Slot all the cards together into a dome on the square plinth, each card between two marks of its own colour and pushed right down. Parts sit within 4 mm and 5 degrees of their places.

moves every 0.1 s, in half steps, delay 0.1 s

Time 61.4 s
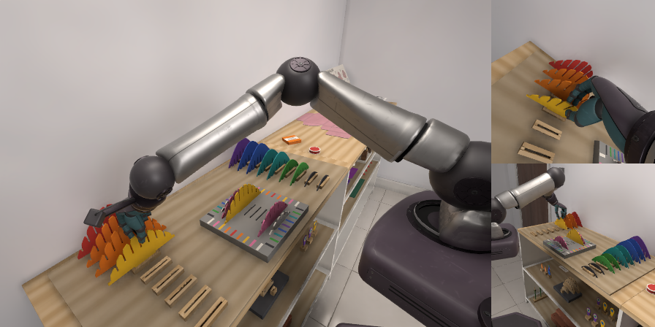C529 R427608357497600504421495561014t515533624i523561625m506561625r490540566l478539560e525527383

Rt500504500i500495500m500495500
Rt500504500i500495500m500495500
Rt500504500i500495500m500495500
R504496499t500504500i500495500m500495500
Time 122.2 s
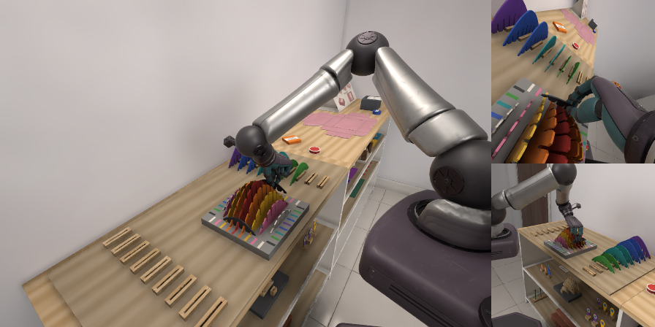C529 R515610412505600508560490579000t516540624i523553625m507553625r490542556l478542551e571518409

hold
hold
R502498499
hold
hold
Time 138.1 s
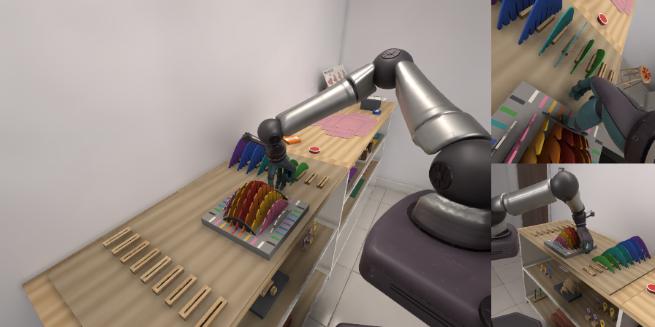C529 R518623424484597479559526577041t515520624i524576625m506577625r490541566l478539560e592529416

R505488505
R508472506t498491500
R505460505t499493500
R502452499e509476489
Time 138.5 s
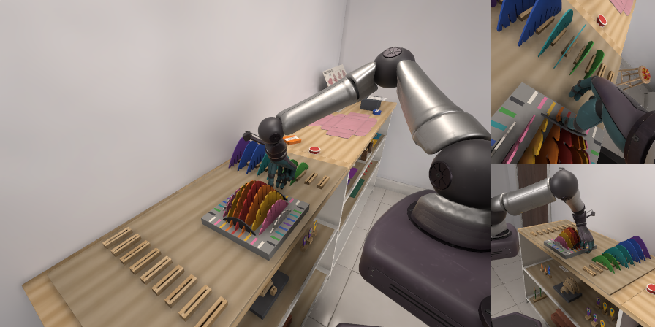C529 R519620425484597479558526577049t514512625i524576625m506577625r490541566l478539560e593526415

R495458491t500500499e504484493
R489468484t501504499
R487482483t501505499
R489494484t501505500
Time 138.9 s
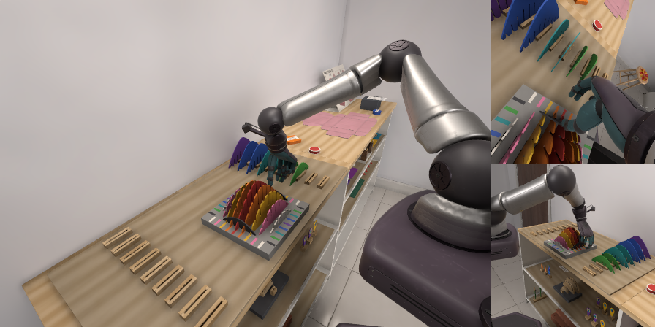C529 R518614423484597479558526577048t514513624i524576625m506577625r490541566l478539560e593523414

R493500490
hold
hold
hold
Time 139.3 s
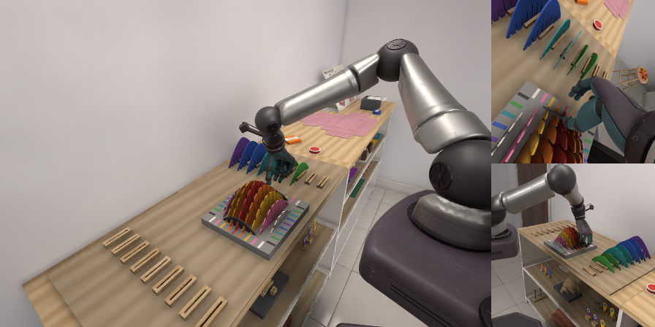C529 R516614422484597479558526577044t515517624i524576625m506577625r490541566l478539560e592523414

R501504498
R502510499
R502514499
R502516499
R500516500
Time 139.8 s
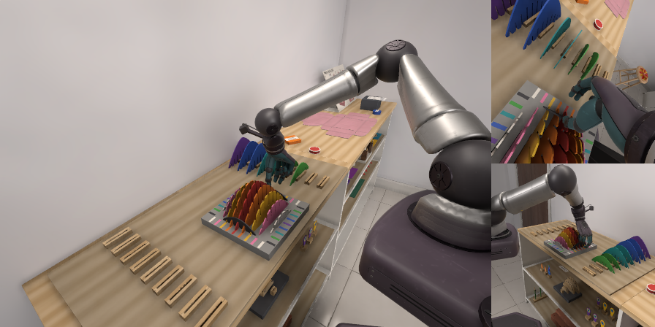C529 R516616422484597479558526577044t515517624i524576625m506577625r490541566l478539560e592524414

R502516499
R502516499
R502514499
hold
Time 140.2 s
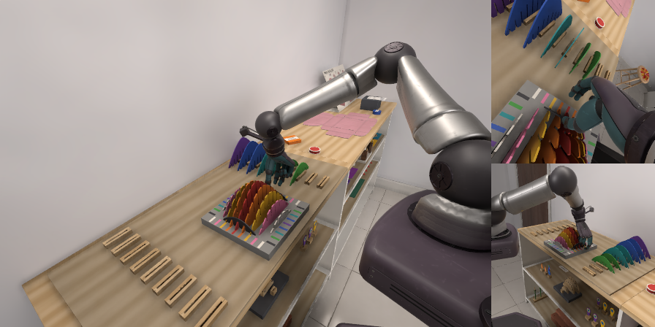C529 R516618422483596479558527577046t515515624i524576625m506577625r490541566l478539560e591525415

hold
Rt500503501
Rt500504501
Rt500505501
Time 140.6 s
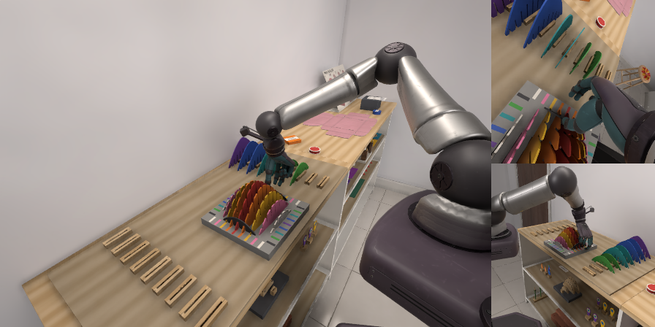C529 R516618423483596479558527577046t514515625i524576625m506577625r490541566l478539560e592525415

hold
R503512497t501506500
R505514496e497512505
R505516496t501506500
R503518495
R503520495t501507500
